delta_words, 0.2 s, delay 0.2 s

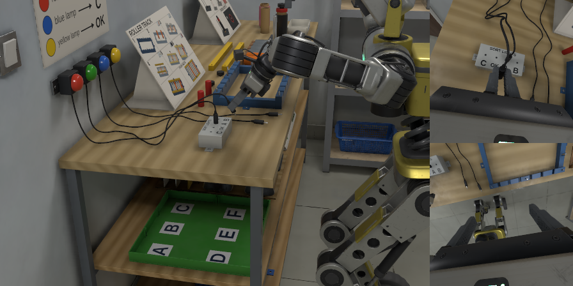R 229 326 1746, 0 100 0, 22 0 98, 110. L 38 561 1456, -61 78 14, 21 -1 98, 12. Base. Camera 1521, -1 42 91, 100 2 0

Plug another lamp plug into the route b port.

R right 0 L left 19 up 4 away 49 tipaway 3 cw 1 tipleft 17 close 12 B500500500
